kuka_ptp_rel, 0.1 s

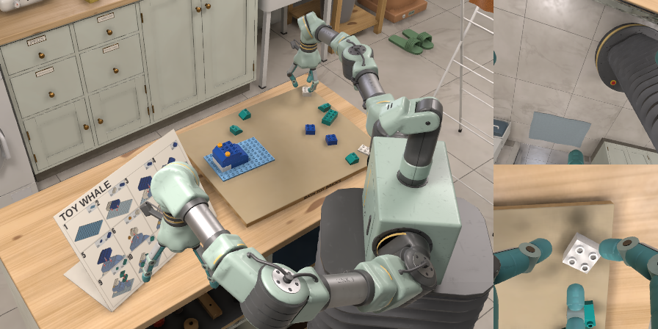R joints 89 83 -100 32 -113 101 -89, 264 -815 945, 0 0 -100, -99 -10 0, 49, tips 0 -33 147, 28 16 146, -28 16 146. L joints 123 36 -102 86 -108 124 -84, 508 219 1199, 0 0 -100, 0 -100 0, 142, tips 0 82 147, 71 -41 147, -71 -41 147. Torso joints 388. Base. Camera 300 1015 2253, 7 -73 -68, -99 -10 1

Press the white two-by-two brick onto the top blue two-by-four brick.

R: PTP_REL {A1 -1.71, A2 -0.28, A3 0.08, A4 -0.38, A5 1.89, A6 -1.28, A7 0.29}
R: GRIP(49.6)
